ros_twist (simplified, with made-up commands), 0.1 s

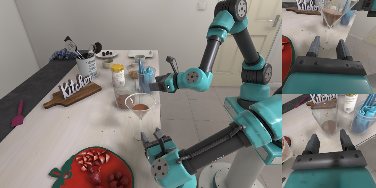R 667 17 170, 82 -47 -34, -50 -87 0, 60. L 708 270 92, 35 -94 -3, -94 -35 0, 49. Camera 749 722 572, -2 -84 -54, -100 3 -2

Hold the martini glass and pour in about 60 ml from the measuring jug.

right_twist: {linear: {x: -0.056, y: 0.012, z: 0.049}, angular: {x: 0.00, y: 0.00, z: 0.00}}
right_gripper: {position: 0.060}
left_twist: {linear: {x: -0.024, y: 0.064, z: 0.042}, angular: {x: 0.00, y: 0.00, z: 0.00}}
left_gripper: {position: 0.049}
